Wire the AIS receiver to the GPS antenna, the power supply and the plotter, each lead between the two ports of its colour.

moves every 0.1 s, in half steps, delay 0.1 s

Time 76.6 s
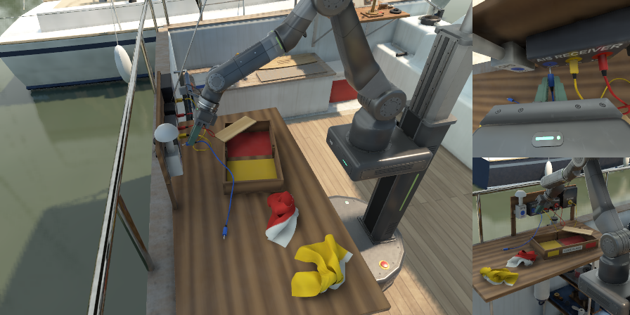C541 R455651442452582469482526595012e558547459

R491500496
R492500497
R491498500
R488498499
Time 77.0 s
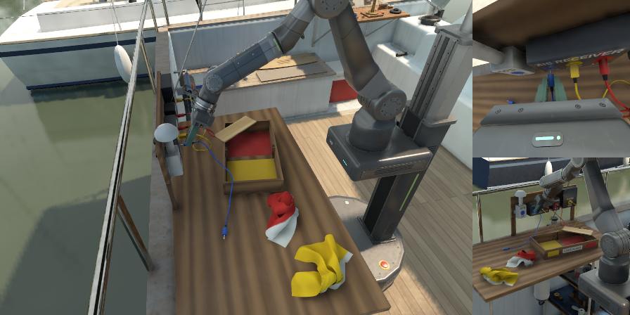C541 R453651442452582469483526595012e557548459

R487500497
R487500497501500502500
R487500496
R482500496
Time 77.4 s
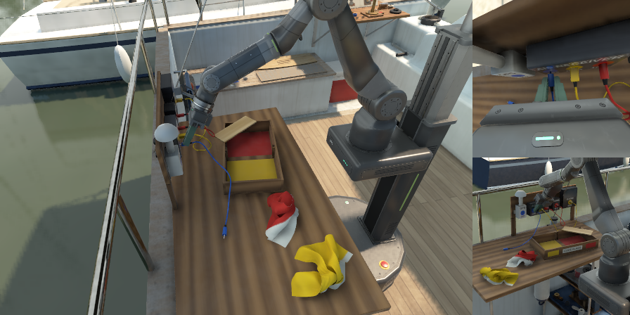C541 R451651441452582469482525595012e556549458

R479500495
R477500494
R472500494
hold
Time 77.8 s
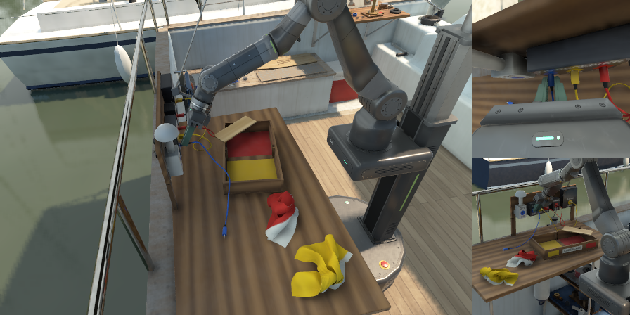C541 R450651441453583469482525595012e554550458

hold
R485500497498502505520
R487500497
hold
R487500497
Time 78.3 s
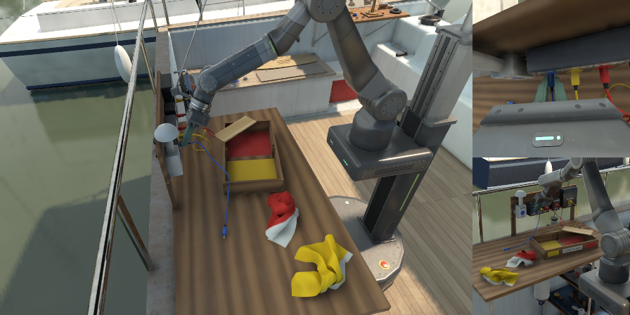C541 R450651441453583469482526595012e554550458

hold
hold
R498502496501500502500
hold
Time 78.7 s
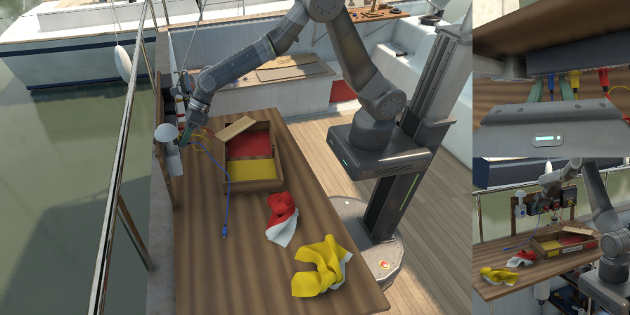C541 R449651441452582469482526595032e554550458

hold
R502480504
R511460508500498500500
R526446498503488501500
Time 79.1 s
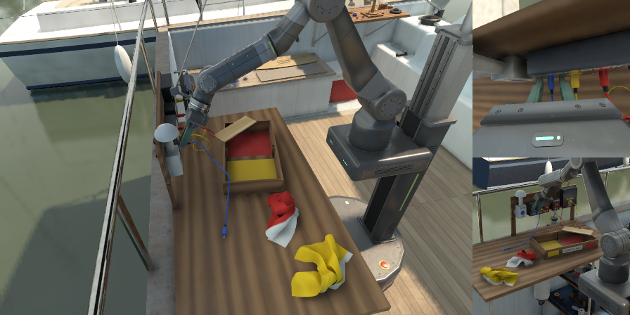C541 R449648441452582469482525595032e556548459

R541454479505476502500
R546492445507460501500
R549532416510448502500
R548554406511442503500
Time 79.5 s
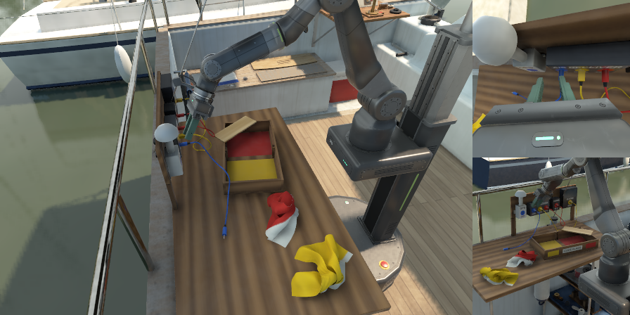C541 R457643433459583462460521589032e560546457

R550552405509442504500
R551552406510442506500
R549552407508442507500
R549552407508444507500
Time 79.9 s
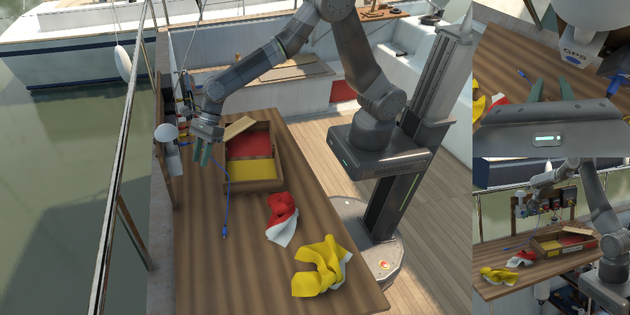C541 R468655412474585454425512565032e557550448

R547550408507444510500
R547550411505444511500
R544550419505448509500
R537548432504458507500
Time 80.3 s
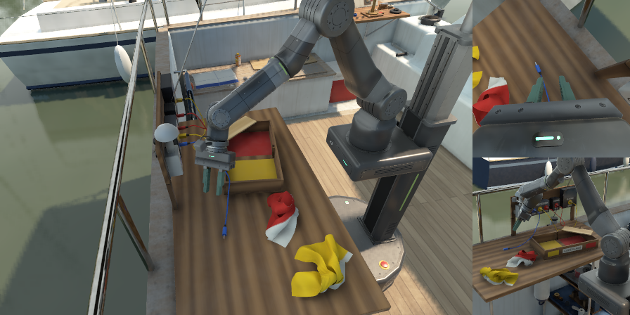C541 R478667392489587451404503528032e553556437

R527548448501468506500
R516548469499482503500
R506544486498494501500
R501532493
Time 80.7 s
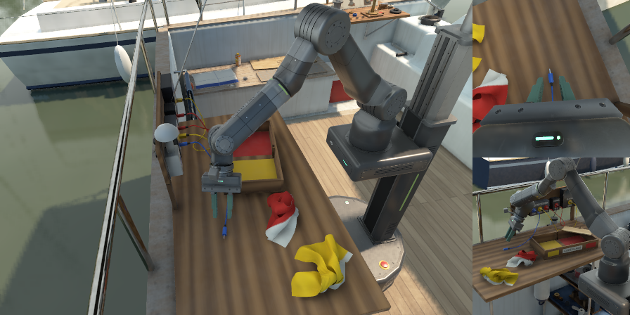C541 R482678382496587451400500509032e549563431

R501520497500500500500
R503508501
hold
R501498502
